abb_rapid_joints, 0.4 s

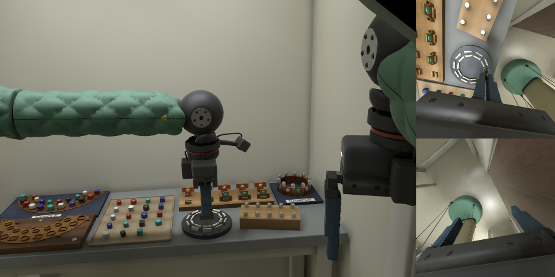R joints -26 26 15 141 33 -115 12, 354 -412 1018, 0 0 -100, 0 -100 0, 110. L joints 49 15 -81 90 -130 87 0, 656 -120 883, 0 0 -100, -95 -30 0, 6. Torso joints 944. Base. Camera -13 -324 1256, 92 26 -30, 26 -96 -6
T_ROB_R: MoveAbsJ [-26.4,26.2,15.3,141.1,33.3,-114.8,12.3], vmax, fine, tool0;
T_ROB_R: g_MoveTo 110.0;
T_ROB_L: MoveAbsJ [48.8,15.1,-81.1,89.7,-129.8,86.7,-0.1], vmax, fine, tool0;
T_ROB_L: g_MoveTo 5.6;
Set_torso [943.5];
Set_base [0.0,0.0,0.0];

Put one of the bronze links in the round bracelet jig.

T_ROB_L: MoveAbsJ [48.2,14.9,-81.6,88.5,-130.4,85.4,-0.5], vmax, fine, tool0;
T_ROB_L: g_MoveTo 0.0;
Set_base [0.1,0.0,0.0];
